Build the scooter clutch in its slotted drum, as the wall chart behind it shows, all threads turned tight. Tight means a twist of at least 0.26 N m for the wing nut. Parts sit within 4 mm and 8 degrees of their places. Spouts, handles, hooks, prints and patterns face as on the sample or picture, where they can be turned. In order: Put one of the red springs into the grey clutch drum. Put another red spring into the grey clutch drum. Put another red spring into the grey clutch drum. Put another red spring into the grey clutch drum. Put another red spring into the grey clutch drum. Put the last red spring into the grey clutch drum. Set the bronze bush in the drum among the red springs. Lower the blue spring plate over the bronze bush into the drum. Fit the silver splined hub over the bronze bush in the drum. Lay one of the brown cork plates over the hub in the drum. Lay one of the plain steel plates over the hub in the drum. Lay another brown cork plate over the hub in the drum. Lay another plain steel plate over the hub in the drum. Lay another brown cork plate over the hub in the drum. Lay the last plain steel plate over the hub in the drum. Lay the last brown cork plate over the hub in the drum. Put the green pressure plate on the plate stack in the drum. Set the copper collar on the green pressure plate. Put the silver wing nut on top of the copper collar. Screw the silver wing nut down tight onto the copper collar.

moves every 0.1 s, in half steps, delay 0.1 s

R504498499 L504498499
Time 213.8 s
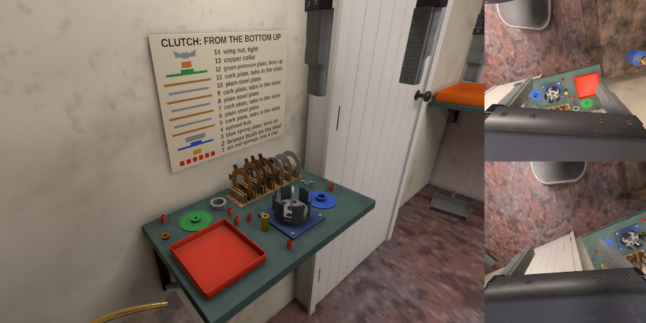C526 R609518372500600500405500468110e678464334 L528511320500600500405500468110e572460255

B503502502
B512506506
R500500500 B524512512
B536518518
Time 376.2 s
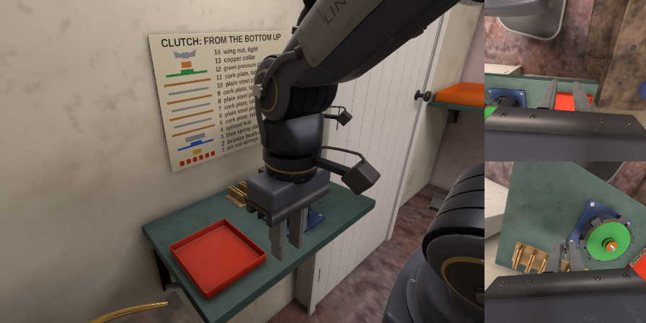C526 R529575393500600501464501407012e591476364 L510568321500600500422500438026e539460268

R470462432
R478486444
R485510463
R493528483
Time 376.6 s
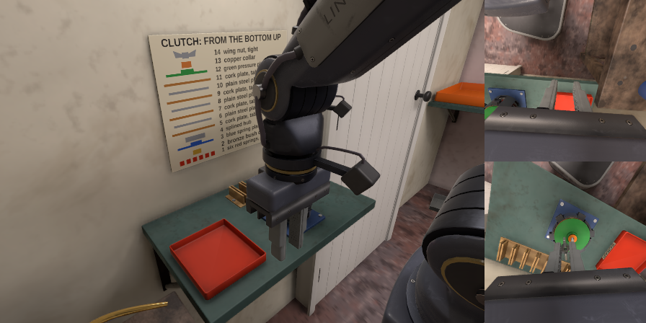C526 R523569380500600501464501407012e589476358 L510568322500600500422500438026e539460268

R501528496
R504516499
R502506499
hold
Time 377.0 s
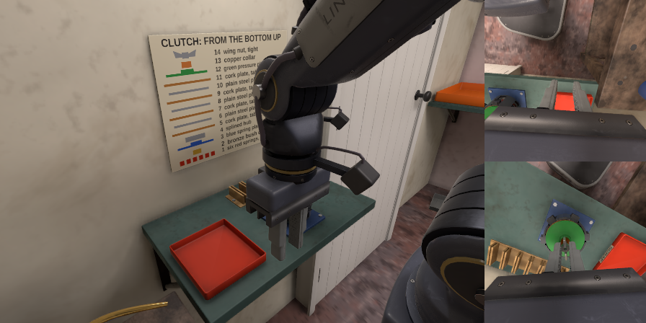C526 R522574379500600500464500407012e588477358 L510568322500600500422500438026e539460268

hold
hold
R504498501
R504502501
R504508501
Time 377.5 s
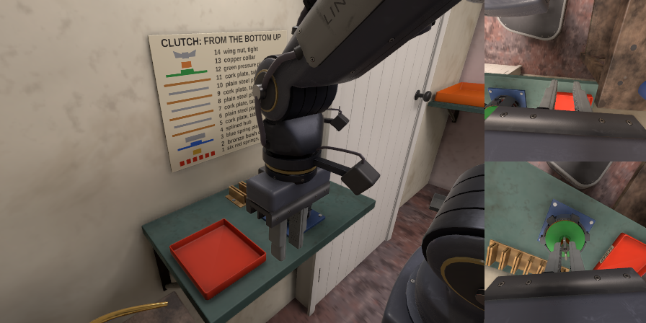C526 R522574379500600500464500407012e587477359 L510568322500600500422500438026e539460268

R504512499
R502508499
hold
hold
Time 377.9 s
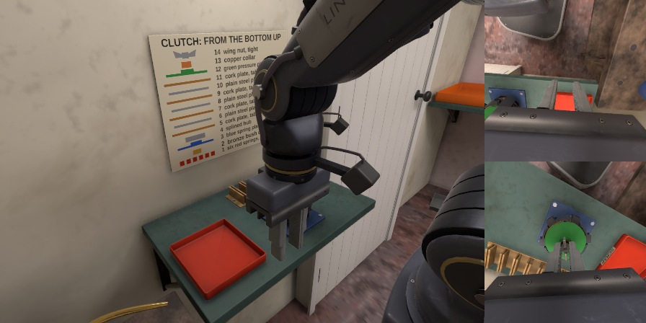C526 R522576379500600500464500407012e587478359 L510568322500600500422500438026e539460268

R504500499500544500500
R502500499500590500500
R502502499500608500500
R502502499501610502500e486506456
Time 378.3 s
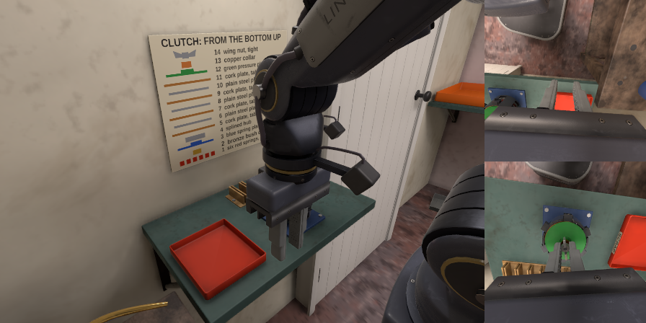C526 R522576379500600500422500438012e585478354 L510568321500600500422500438026e539460268

R502502499500610500500
R502502501500602500500
R504502501500566500500
R504502501500524500500
